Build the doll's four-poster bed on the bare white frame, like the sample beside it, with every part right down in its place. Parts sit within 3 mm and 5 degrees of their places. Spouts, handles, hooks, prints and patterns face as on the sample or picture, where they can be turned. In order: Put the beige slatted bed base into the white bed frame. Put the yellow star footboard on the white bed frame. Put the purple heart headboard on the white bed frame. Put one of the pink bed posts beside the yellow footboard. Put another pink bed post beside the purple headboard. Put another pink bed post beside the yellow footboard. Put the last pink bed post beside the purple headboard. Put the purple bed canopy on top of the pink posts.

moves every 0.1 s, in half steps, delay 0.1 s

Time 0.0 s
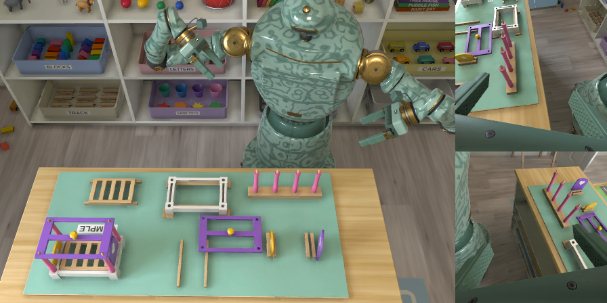C553 R486746512567561458479462410110e428776564 L597760457420560505525525594110e682778484

hold
R501496502 L499496502
R501488502e501486513 L501488502e508480508
R501478504e502472521 L501478502e512462516
R500470506e501462525 L501468504498500499500e512452518
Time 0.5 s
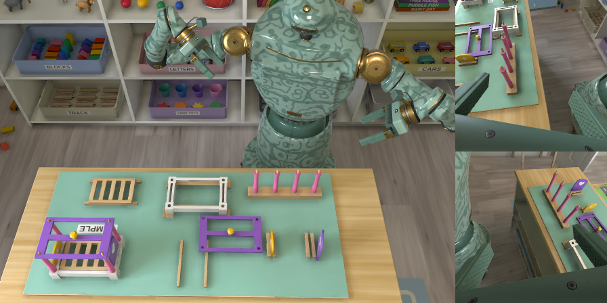C553 R486744512567561458479462410110e428774565 L597758457420560505525525594110e683776485

R501464502498500499500e503454526 L501462504e510446517
R502456501e503444528 L501454502e508440515
R501448502e501432527 L501448502e506440510
R499446502e501432527 L499446502e502444507
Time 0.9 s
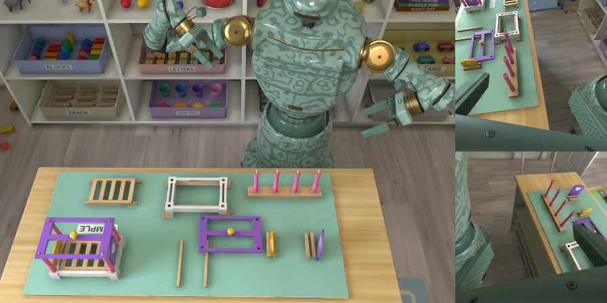C553 R486734513567561458479461410110e429760572 L597747458420560505525525593110e685761489

R499450502e502436523 L499450502e500448506
R499460502e503448519 L500460500e500456508
R501462502e504452518 L500462500e498460506
R500462500e504450518 L500462500e498460506
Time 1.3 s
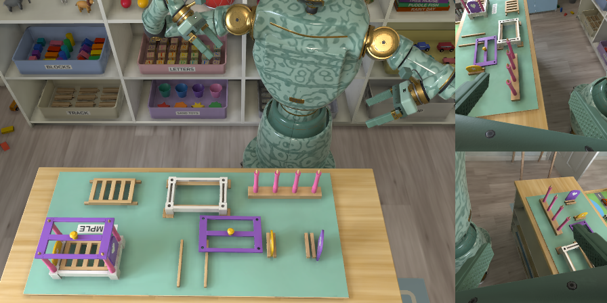C553 R486725513567561458479461410110e429750576 L597739458420560505525525594110e685752490

R500462500e504450518 L499462502e498460508
R502460501e504448516 L499460502e498458508
R502456501499500502500e504442518 L500456500e498454506
R500456500e504442518 L500456500e498456506
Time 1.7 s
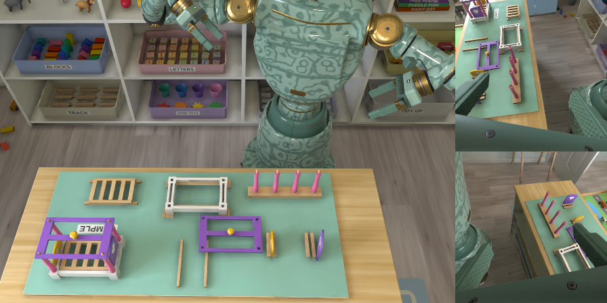C553 R486715513567561458479461410110e430735581 L597729458420560505525525594110e684740491

R500456500e504444518 L500456500e496456505
R500456500e504446516 L499456502e498454506
R500456500e503450511 L499456502e498454506
R500458500e502454507 L500458500e498456506
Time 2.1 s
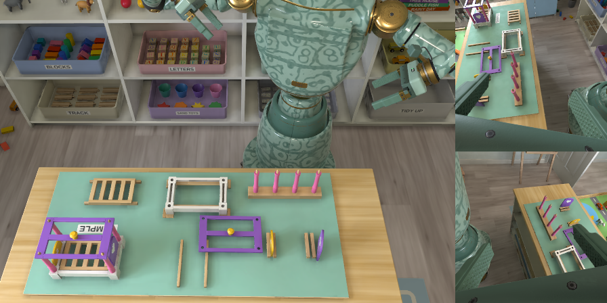C553 R486706513567561458479461410110e431725584 L597720458420560505525525594110e684733492

R500462500e502458507 L500462500e498458506
R500464500e503462505 L500464500e498460506
R500462500e503462503 L500462500e496458505
R500456500e502458501 L500458500e497454503
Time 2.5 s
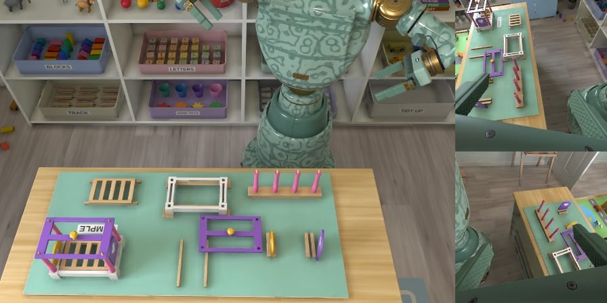C553 R486698513567561457479461410110e432716585 L597712458420560504524525594110e684723493

R500460500e502462499 L500462500e497458503
R500464500e502464499 L500462500e497460503
R501464498e502464499 L498462499e497460503
R500464500e502462501 L500464500500502500500e499458504
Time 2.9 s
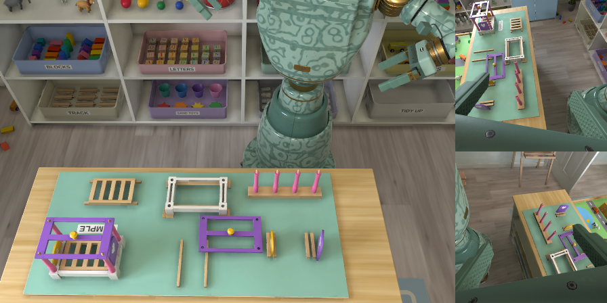C553 R486689513567561457479461410110e432707585 L597703458420560505524525594110e683714494

R500468500502500499500e503464503 L500468500e499460504
R500476500e503464511 L500476500e502464509
R500484500500500500500e503472511 L500486500e502472507
R500494500e501488504
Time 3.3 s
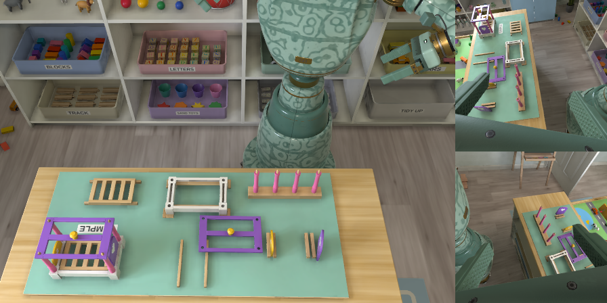C553 R486683512567561458479462410110e433699586 L597697457420560505525525593110e683705495

hold
hold
L500496500
hold
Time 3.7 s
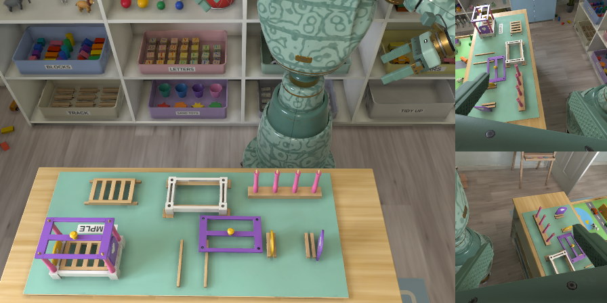C553 R486683512567561458479462410110e433698586 L597697457420560505525525593110e683704496

hold
B502497501
B506491503
B510484504
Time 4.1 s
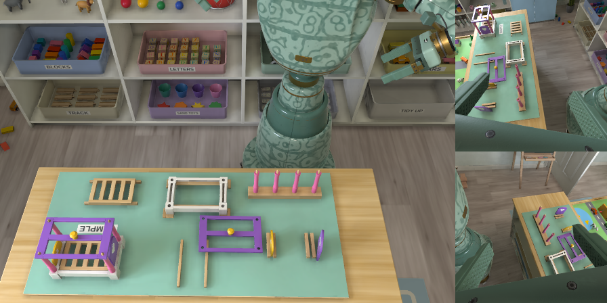C553 R485682512567561458479462410110e432698586 L597697457420560505525525594110e683704496

B514478506
B517472508
B520467509
B523463510
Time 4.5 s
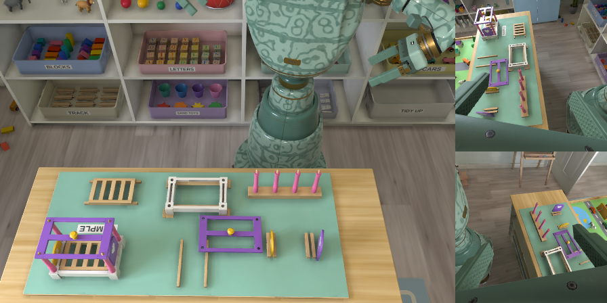C553 R474683507568561460481462410110e422698581 L587697454420560503523525594110e674704495

B526460511
B528457512
B529454513
B529453513
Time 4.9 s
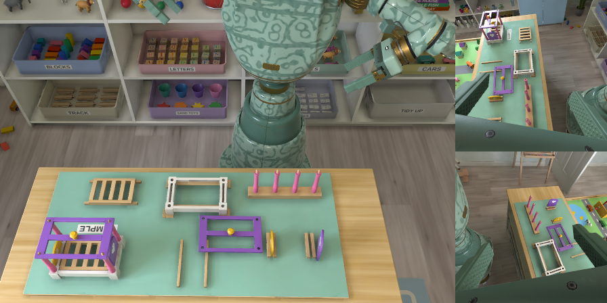C553 R456683497569561462484462409110e401698570 L570697449420560501520525595110e656704493

B530453513
B530454513
B528456512
B526459511
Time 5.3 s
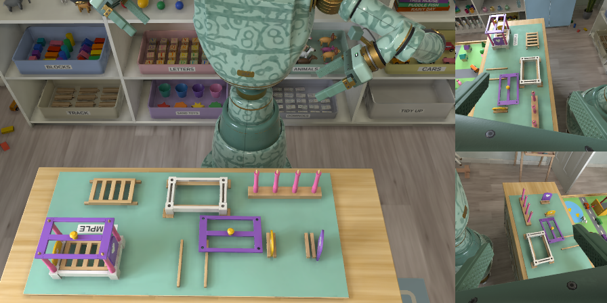C553 R435683486571561465488462408110e378698556 L551697442420560497516525595110e636704489

B524462511
B521466510
B518471508
B515476506
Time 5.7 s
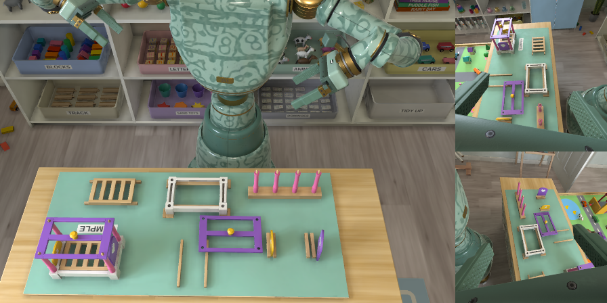C553 R418683475572561467491462408110e356698542 L535697436420560495512525596110e616704486

B512482505
B508488504
hold
hold
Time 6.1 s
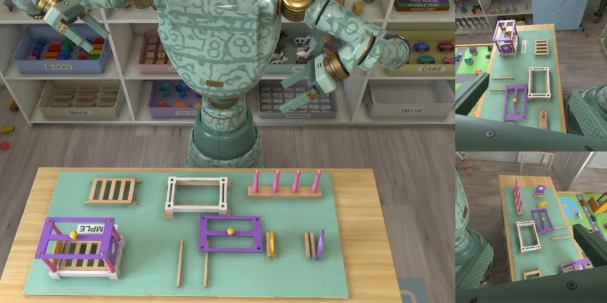C553 R412683472572561468492462408110e350698538 L530697434420560494511525596110e611704484

hold
hold
hold
hold
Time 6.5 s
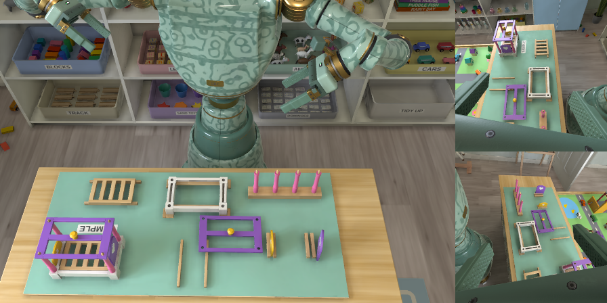C553 R413683472572561468492462408110e350698538 L531697434420560494511525596110e611704484

hold
hold
hold
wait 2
Re497492510
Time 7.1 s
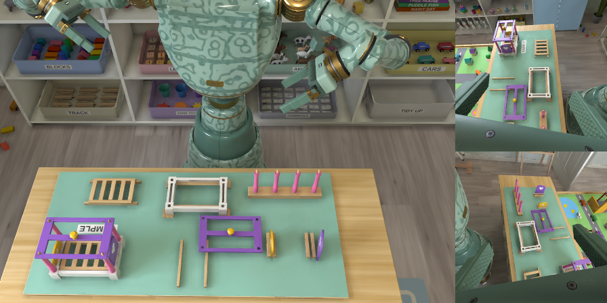C553 R413683472572561468492462408110e350698538 L531697434420560494511525596110e611704484

Re498482516
R500504500501500498460e496484522 L500502500501500502460
R499520498502498486460e499480543 L497518495505498514460
R499536496503496474460e499474564 L494534486510498524460
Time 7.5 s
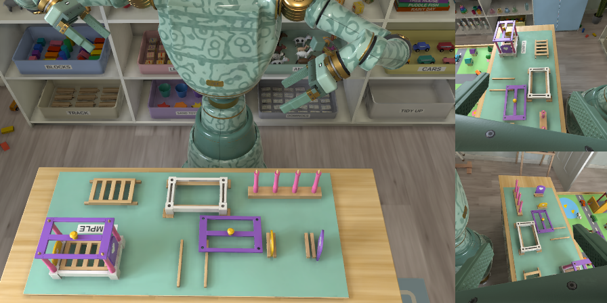C553 R413683472573561468492462408105e350695541 L531697434420559494511525596098e611704484

R500544492505500468460 L491538481511496530460
R499546489506502464460 L491542479511492534469
R497544489506504462488 L491538479511488536500
R495544488504508462500 L492536477511488536500
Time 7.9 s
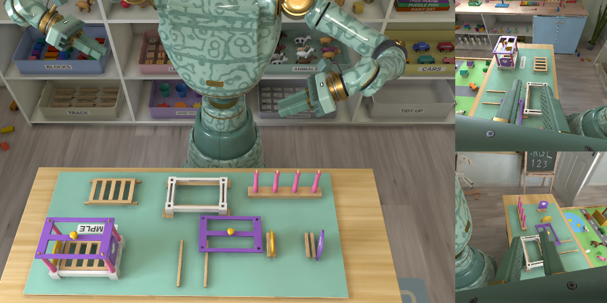C553 R413692470585544471485467407025e350686554 L529705430409541494503519598027e612713489

R495544488504510462500 L492534477511486534500
R495542486506512464500 L492532477510482532500
R494542486506514464500 L494532476510480532500
R494542486505514466500 L497530474508480531500
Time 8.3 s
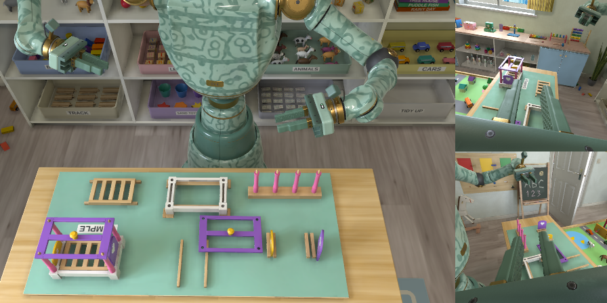C553 R412702467592519465470477408023e350684557 L528713424403517486487510599027e610725495

R494542486505516466500 L495530474509478529500
R494544486507518467500 L495532474511476528500
R494544486506520469500 L497532472512474526500
R492546485506522471500 L497534472514472525500
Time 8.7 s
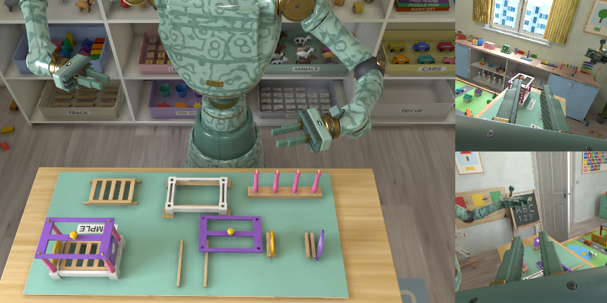C553 R410714463588494453452492412023e350691554 L527722418406495467468496594027e602741502

R490548483508522471500 L497536472515472521500
R488552482510524472500 L500540471516472519500
R488554482511526474500 L500544471519470515500
R488554482512526478500 L499546473520470512500
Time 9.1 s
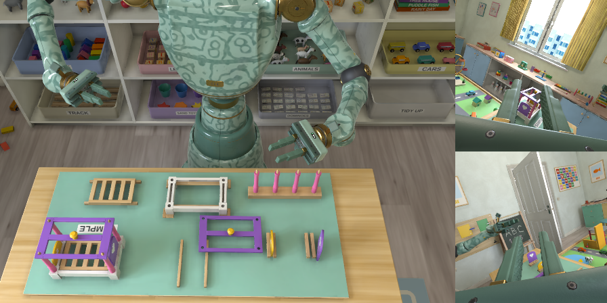C553 R407723459577480439439507421023e350697552 L527730412415487449452481586027e597748507

R490552485511526482500 L500544477519474507500
R490548485512524485500 L499544479517476505500
R490546485512522487500e509544506 L499542479518478503500
R490546485513522489500e515558523 L499544481519480499500
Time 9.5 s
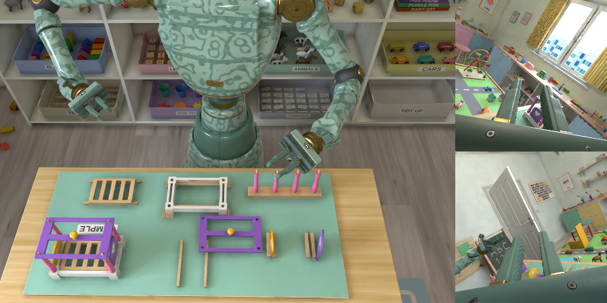C553 R404736455559476423427525437023e351708551 L526742406430491429436465568027e595751510

R489548489515522492500e518560532 L498544483519482497500
R487552486517524492500e524562535 L496546484520482495500
R486562484521526493500e535574541 L498556483523480492500e541420434
R486570482523526498500e546582546 L505568481526478486500
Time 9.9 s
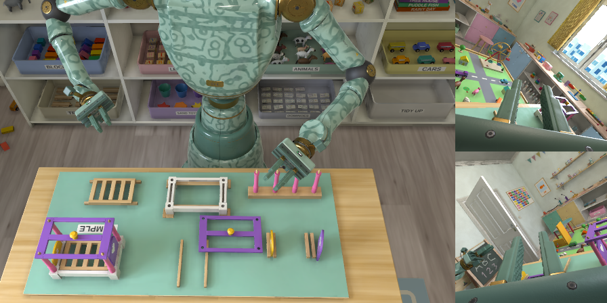C553 R402748451542482411419537454023e357723559 L526752402441504420426458552027e604737499

R486576482527526501500e556586546 L505574483529478483500
R486574484530524504500e567584543 L502570484530482481500
R486572484531520506500e576584539 L500568485529486479500
R488572484533518509500 L501566490529486477500
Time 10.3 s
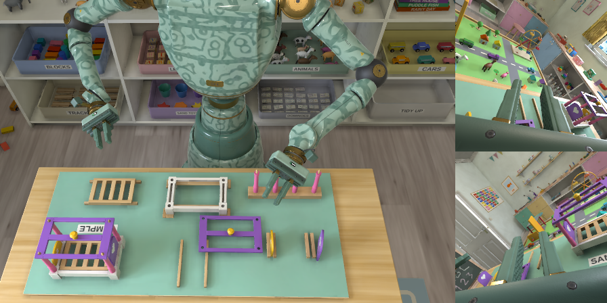C553 R399763448526498404413543476023e367737566 L527765398454525415415458533027e603731490

R489570487534514513500e587576515 L500566492530488475500
R491566489533510515500e570556501 L503560490528490472500
R490566491535508516500e547538486 L502558492528490472500
R490562491535506518500e523522477 L502556494528492474500
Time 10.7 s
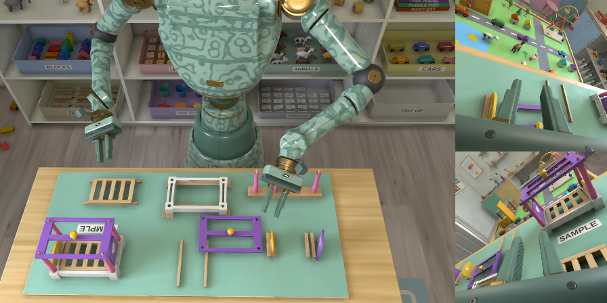C553 R396779445515524404408539496023e384753569 L528780396470550419406470517027e598727480

R491556494534504520500e500510469 L504552495528494474500
R493552496535500518500 L505546495526494472500
R493548496535496518500 L505542497526494474500
R494544498534494520500 L502536499523494477500
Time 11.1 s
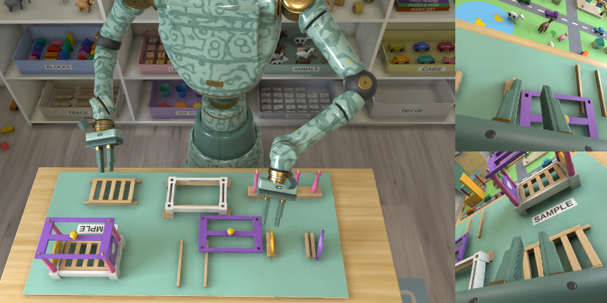C553 R394792443507550413404526507023e386756563 L529791394486570430401487507027e590726472

R494540498534494520500 L502526501520496481500
R496536499532492519500 L502516501514498487500
R496534501531490517500 L502506501
R498528501527490514500
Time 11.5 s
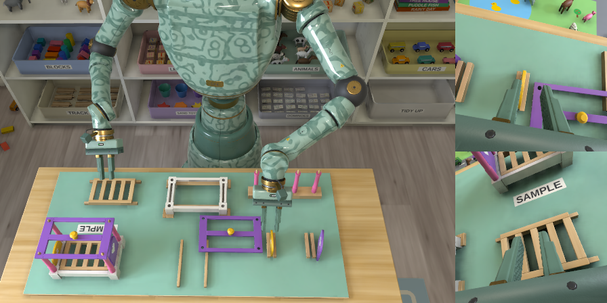C553 R393801442502570429401510508023e383755553 L529797394498581441400500503027e582725466

R498520501524492513500e499500466
R498512501516494509500
hold
hold
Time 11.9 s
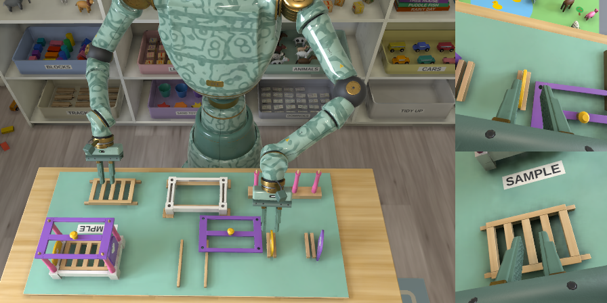C553 R392806443499582443400500502023e381755545 L529798394498581442400500503027e582725466

R499498502
hold
hold
R507512496
R514526494499500502500
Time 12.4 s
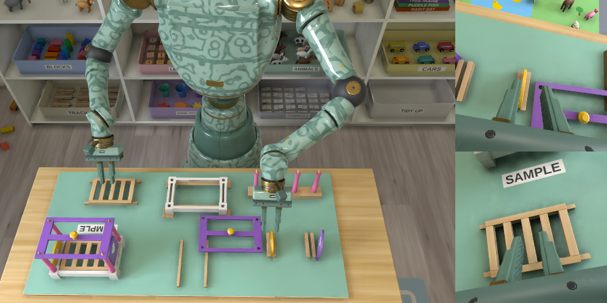C553 R392806443499582443400500502023e381754546 L529798394498581442400500503027e582725466

R511530491
R504530493
R502526494
R501520496
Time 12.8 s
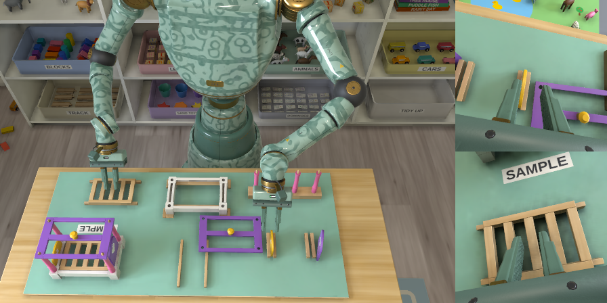C553 R394812441498582443400499502023e384757543 L529798394498581442400500503027e582725466

R501512498
hold
hold
R499498502500500500478
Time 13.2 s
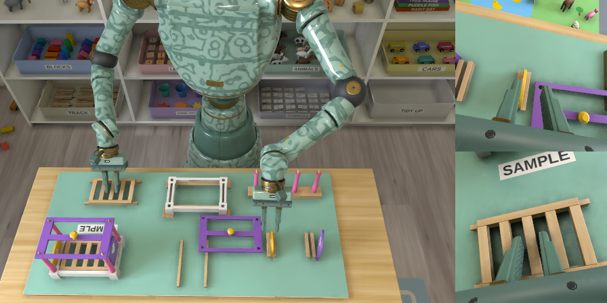C553 R394815440498582443400499502023e385757542 L529798394498581442400500503027e582725466

hold
R500498500
hold
hold
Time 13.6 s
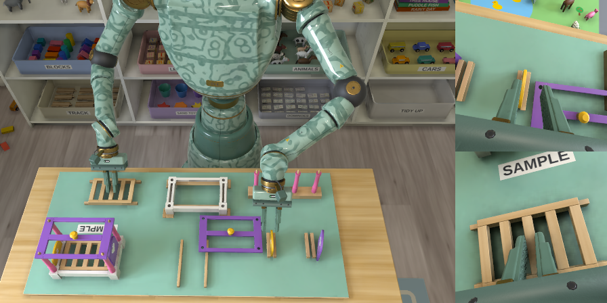C553 R394815440498582443400499502013e385757543 L529798394498581442400500503027e582725466

hold
R502480501
R504460501e496498505
R516450500
R536446497
